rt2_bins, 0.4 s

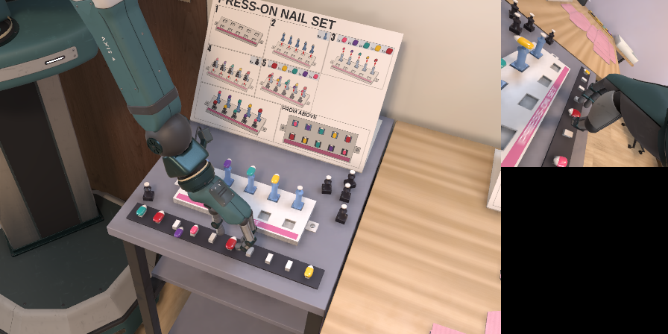R 575 265 25, 0 0 -100, 90 43 0, 32, tips 15 23 124, 24 70 126, 6 70 125. Base. Camera 1100 -26 828, -59 37 -72, 51 86 2

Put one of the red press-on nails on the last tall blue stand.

0 128 128 114 128 128 128 211 128 135 128 128 119 128 128 121 129 128 128 128
